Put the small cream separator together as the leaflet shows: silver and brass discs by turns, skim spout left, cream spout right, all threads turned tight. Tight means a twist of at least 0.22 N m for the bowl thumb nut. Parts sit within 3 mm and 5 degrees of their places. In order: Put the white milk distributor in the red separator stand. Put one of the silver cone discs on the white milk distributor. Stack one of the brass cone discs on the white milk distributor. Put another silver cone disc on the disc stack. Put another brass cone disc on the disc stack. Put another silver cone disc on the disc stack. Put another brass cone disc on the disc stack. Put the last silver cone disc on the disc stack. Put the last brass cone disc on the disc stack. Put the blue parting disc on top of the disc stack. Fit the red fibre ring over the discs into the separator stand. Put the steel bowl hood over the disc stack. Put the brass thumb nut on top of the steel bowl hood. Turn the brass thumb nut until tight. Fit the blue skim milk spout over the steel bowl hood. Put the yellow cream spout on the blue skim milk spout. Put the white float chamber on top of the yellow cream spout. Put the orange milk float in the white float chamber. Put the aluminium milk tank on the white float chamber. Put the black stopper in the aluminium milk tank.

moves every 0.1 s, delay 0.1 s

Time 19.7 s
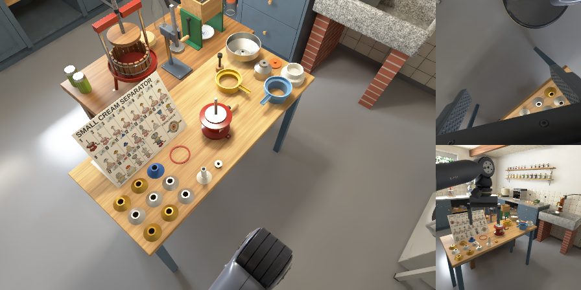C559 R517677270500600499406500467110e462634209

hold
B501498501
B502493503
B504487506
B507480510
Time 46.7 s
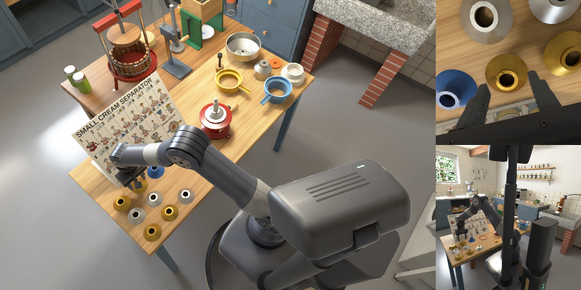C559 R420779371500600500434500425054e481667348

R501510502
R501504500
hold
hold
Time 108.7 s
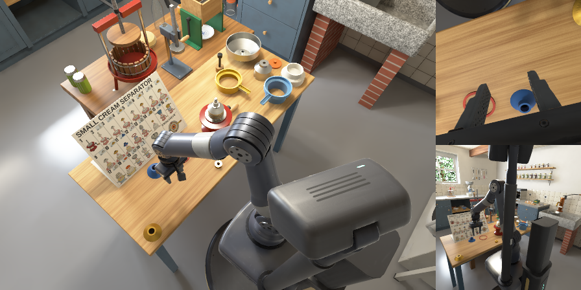C559 R460755365500600501434501425054e517640337

R478515454
R478515454
R478515455
R478517455
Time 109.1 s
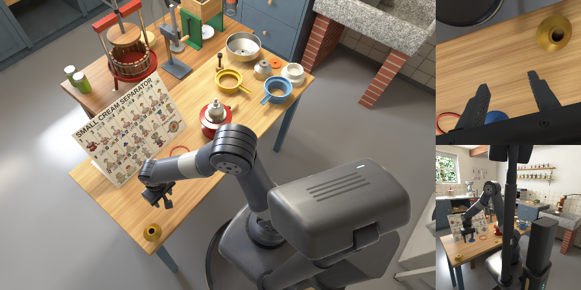C559 R451761347500600501434501425054e508643332

R478519456
R481522460
R487525473
R494524488
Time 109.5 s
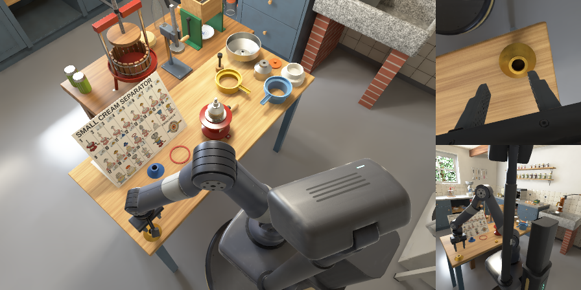C559 R441769327500600501434501425054e497649324

R498514496
R500504499
hold
hold
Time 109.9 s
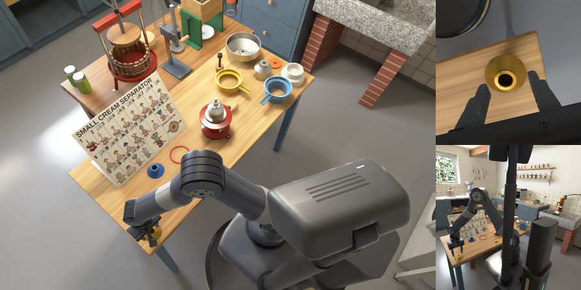C559 R439777321500600501434501425054e491653322

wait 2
R501500502
hold
R502499501
hold
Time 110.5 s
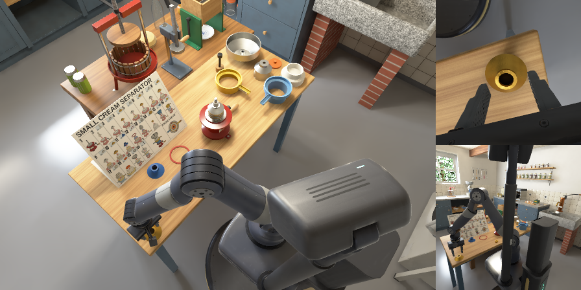C559 R439777322500600500434500425054e491653322

R501499501
R501501501
R500509504
R500517507
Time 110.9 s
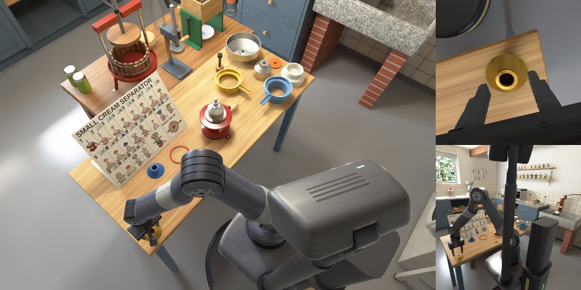C559 R439778322500600500434500425054e491653322

R500515506
R501510502
hold
R501501500
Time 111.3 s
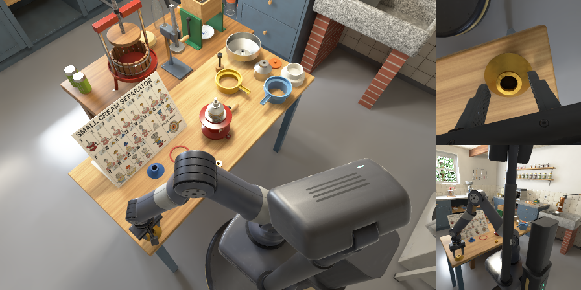C559 R438784324500600500434500425054e487656324

hold
R501500500499500500467
hold
hold
hold
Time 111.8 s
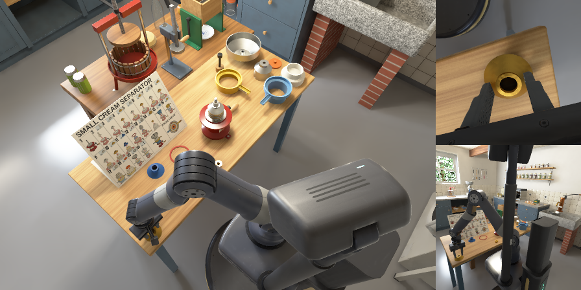C559 R438784323500600500434500425039e487657324

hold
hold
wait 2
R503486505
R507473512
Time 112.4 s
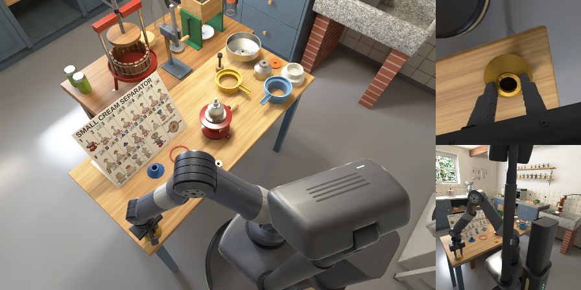C559 R439784324500600500434500425033e487657324

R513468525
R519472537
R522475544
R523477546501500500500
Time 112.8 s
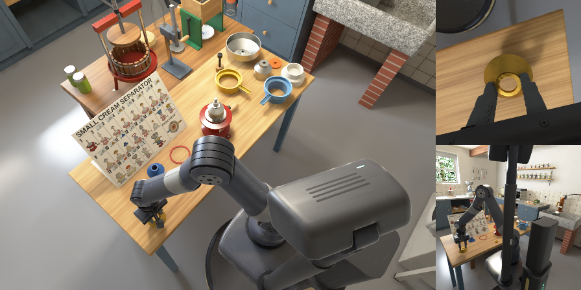C559 R445771336500600499434499425034e497649329

R524478545
R524478545
R523479545
R524479547
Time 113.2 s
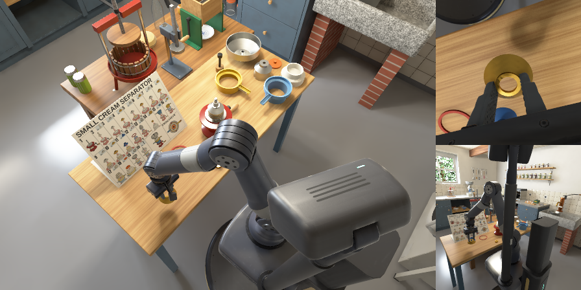C559 R455762356500600500434499425033e509643336

R523479546
R523478547
R523478547
R523479546
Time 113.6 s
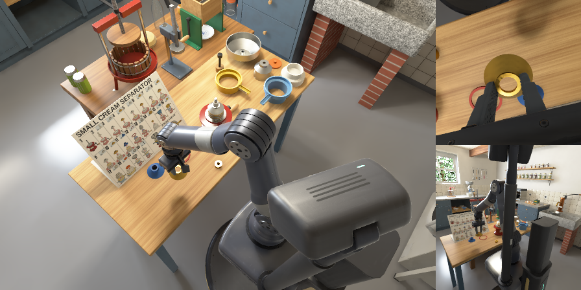C559 R464753374500600499434499425033e519640341

R523479546
R523478546
R524478546
R523479546
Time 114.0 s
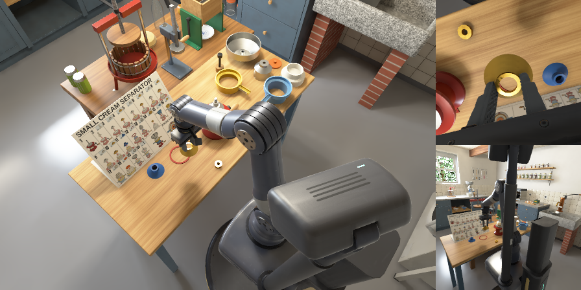C559 R475743396500600499434499425033e525640345

R523479546501500500500
R523479545
R524479545
R524479546
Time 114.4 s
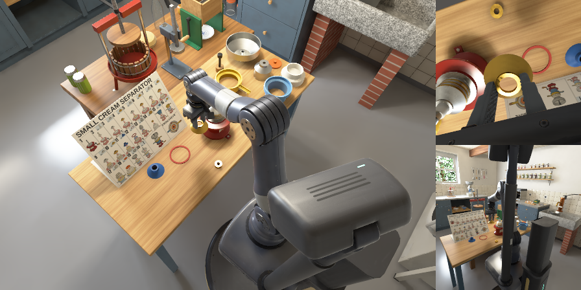C559 R485733416500600500434499425033e528641351

R523480545
R522481544
R522484543
R520490539
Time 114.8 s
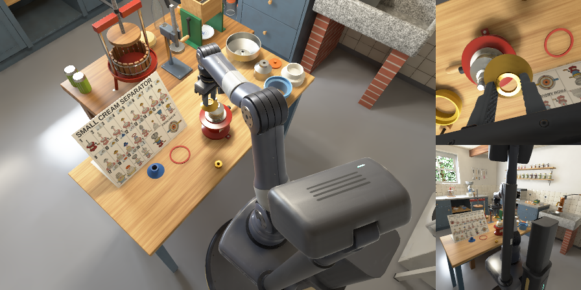C559 R495725436500600499434499425033e529644361

R514503525
R507512512
R502510504
hold
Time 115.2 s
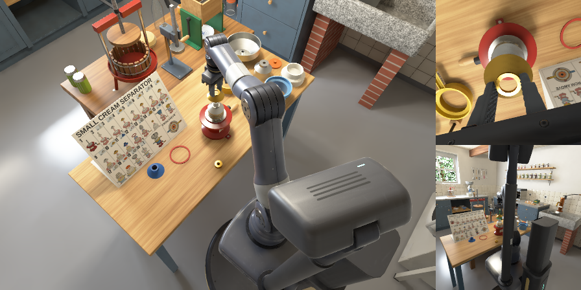C559 R500727446500600499434500425033e530649370

hold
hold
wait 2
R500499498
hold
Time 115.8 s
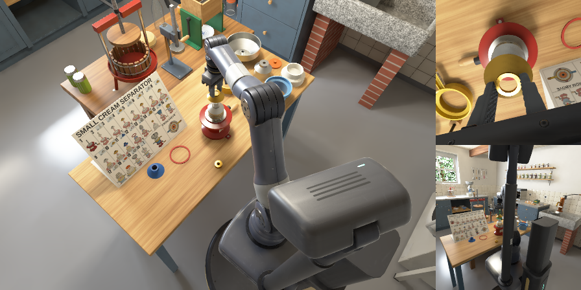C559 R500727446500600500434500425033e529649370

hold
hold
R501512499
R501525499
R501529499
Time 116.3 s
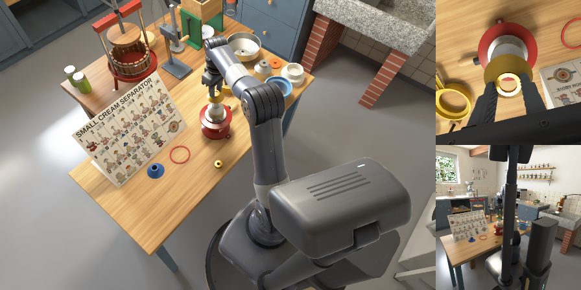C559 R500729446500600500434500425033e529649370

R501527499
R501522499
R501515500
R500511500
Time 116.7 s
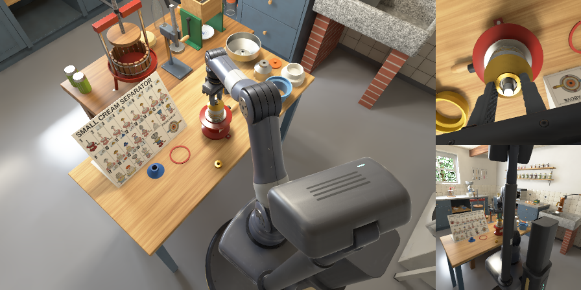C559 R500741446500600500434500425033e528651373

R500509499
hold
R501500499500500500513
hold
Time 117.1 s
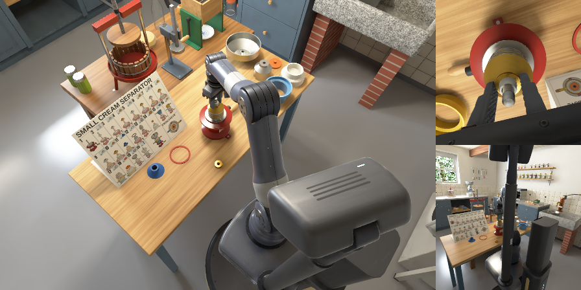C559 R500745446500600500434500425033e528652374

hold
hold
hold
hold
R500484500
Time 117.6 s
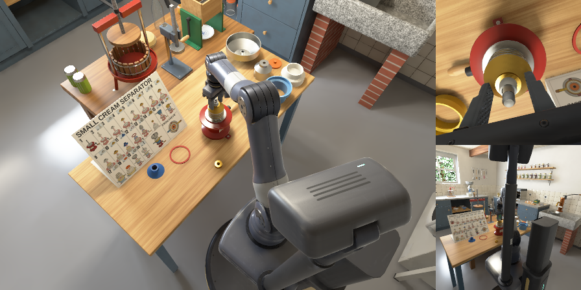C559 R500745446500600500434500425046e528652374

R500468499
R497463496
R492466492500500500508
R482481484
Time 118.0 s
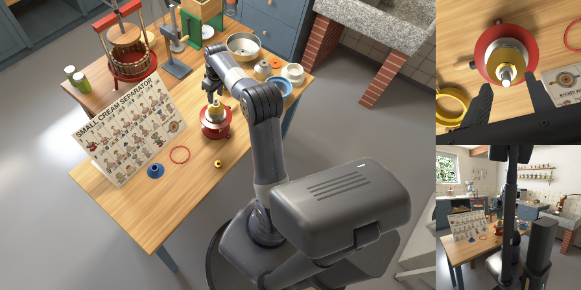C559 R499732445500600500434500425046e529650371

R473499475
R467513469
R465520468
R465523467
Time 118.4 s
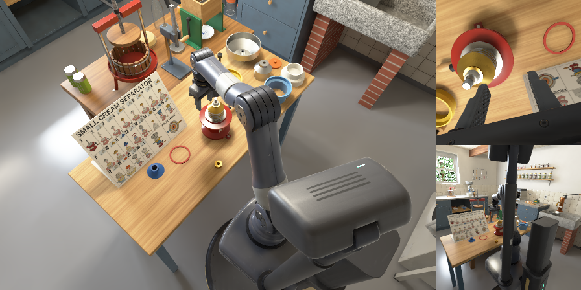C559 R487733434500600500434500425054e526647365

R464524466
R465522468
R464523467
R465523467
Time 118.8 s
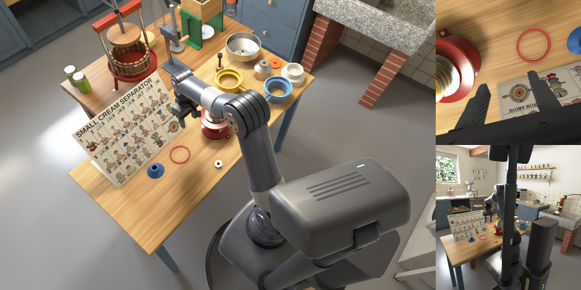C559 R471744420500600500434500425054e519647361

R465523468
R465522468
R465522468
R465523468
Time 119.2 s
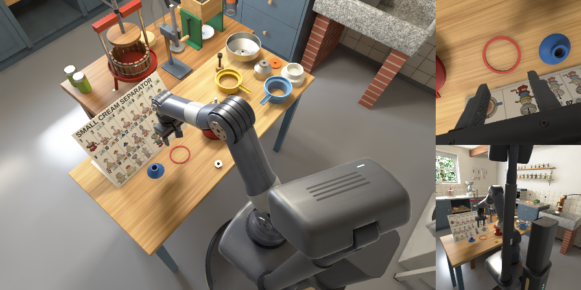C559 R455754405500600500434500425054e509650358

R466523468
R466525468
R470527472
R480529481
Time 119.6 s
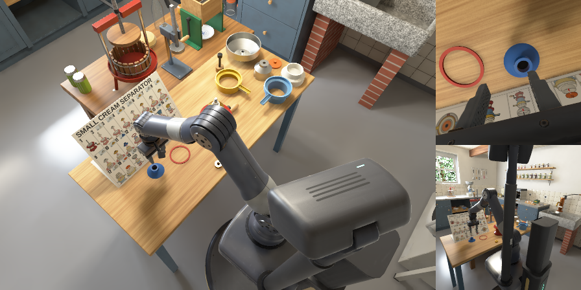C559 R439765392500600500434501425054e498656356

R490527490
R497515497
hold
hold
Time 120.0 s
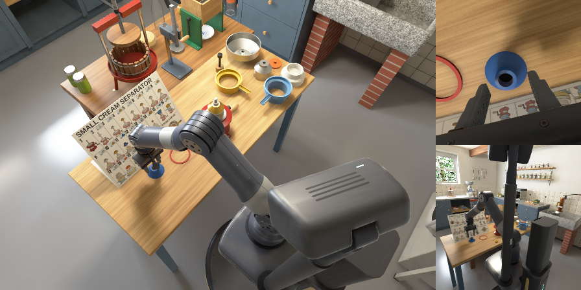C559 R435775388500600500434500425054e491662356

hold
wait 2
R502499501
hold
hold
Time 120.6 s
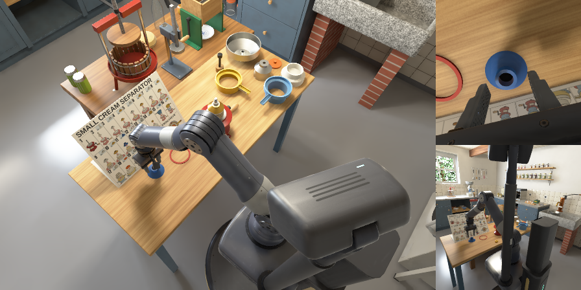C559 R435774388500600500434500425054e491661356

hold
R501512503
R501523506
R501522505
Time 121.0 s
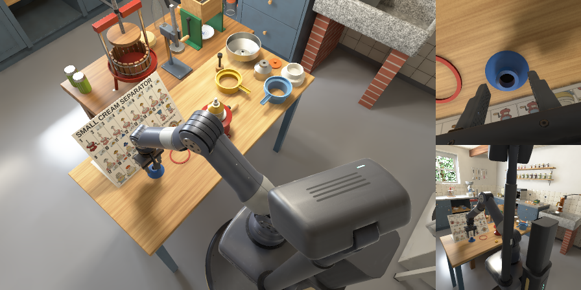C559 R435778389500600500434500425054e490663357

R500514501
R501506499
R501501500
hold
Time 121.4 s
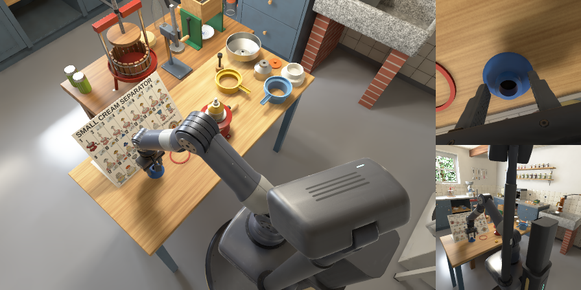C559 R435784390500600500434500425054e487667359

R501499500500500500467
hold
hold
R501500500
hold
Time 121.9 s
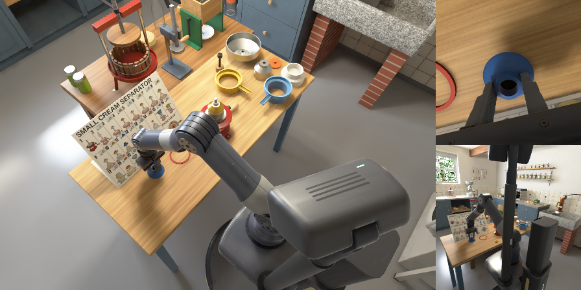C559 R435784390500600500434500425034e487667359

hold
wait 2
R502485500
R505470502
R512459509
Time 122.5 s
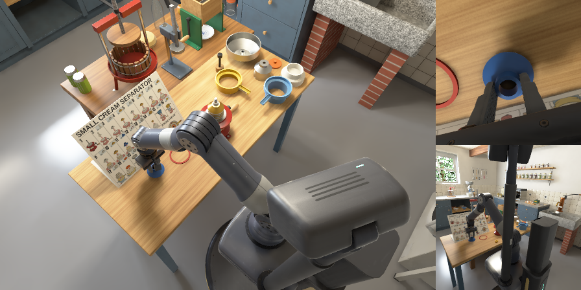C559 R435779390500600500434500425033e488665358

R519457516
R526461523
R531467527
R534471529
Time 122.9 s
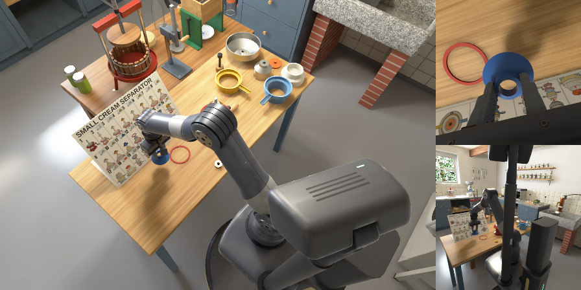C559 R442764396500600500434500425033e499656357

R535473529
R535473529
R535473529
R535473530
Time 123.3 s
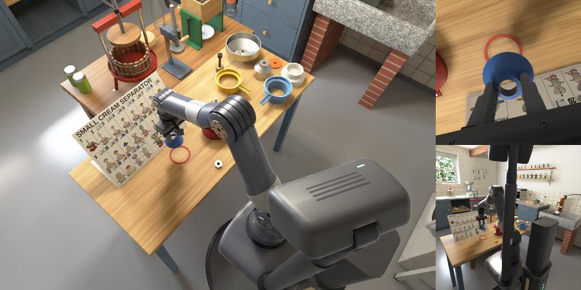C559 R457752409500600500434500425033e510650359

R535473530
R535473530
R535474530
R534474529
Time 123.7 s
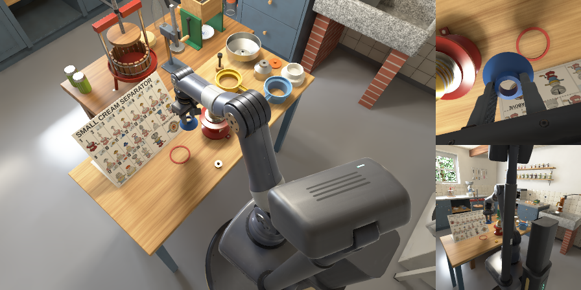C559 R474739424500600500434500425033e519647361

R535473529
R535473530
R534475529
R532481527
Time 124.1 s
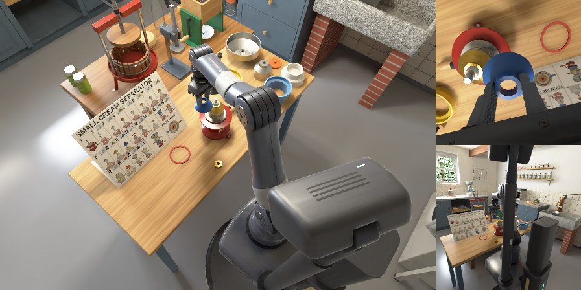C559 R490727437500600500434500425033e526647364

R529487524
R519500516
R510511507
R504510502
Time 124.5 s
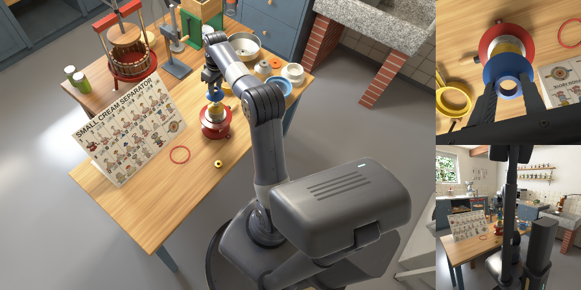C559 R500724446500600499434499425033e529648369

R501503500
hold
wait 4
R500500498
hold
